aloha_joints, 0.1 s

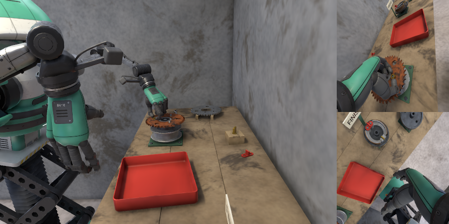R joints 91 77 -56 101 -77 110 -62, 451 -336 1046, 1 74 -67, -1 -67 -75, 96, tips 15 -12 123, 21 106 124, 4 106 125, -13 107 122, -28 104 102. L joints 123 58 -118 113 97 -41 0, 505 132 911, 0 1 -100, -62 78 1, 10, tips 18 -29 106, 17 -65 108, 6 -43 74, -10 -40 66, -21 -39 59. Torso joints 201. Base. Camera 654 -775 1249, -10 94 -32, 99 8 -7
[2.148, 1.015, -2.057, 1.979, 1.701, -0.723, 0.003, 0.10, 0.018, -0.029, 0.106, 0.017, -0.065, 0.108, 0.006, -0.043, 0.074, -0.010, -0.040, 0.066, -0.021, -0.039, 0.059, 1.581, 1.352, -0.980, 1.755, -1.336, 1.915, -1.085, 1.00, 0.015, -0.012, 0.123, 0.021, 0.106, 0.124, 0.004, 0.106, 0.125, -0.013, 0.107, 0.122, -0.028, 0.104, 0.102, 0.201, 0.000, 0.000, 0.000]

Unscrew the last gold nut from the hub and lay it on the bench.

[1.875, 0.996, -1.751, 1.807, 1.980, -0.929, -0.623, 0.11, 0.018, -0.029, 0.106, 0.017, -0.065, 0.107, 0.006, -0.043, 0.074, -0.010, -0.041, 0.066, -0.021, -0.040, 0.059, 1.574, 1.350, -0.972, 1.754, -1.338, 1.916, -1.086, 1.00, 0.015, -0.012, 0.123, 0.021, 0.106, 0.124, 0.004, 0.106, 0.125, -0.013, 0.107, 0.122, -0.028, 0.104, 0.102, 0.201, 0.000, 0.000, 0.000]
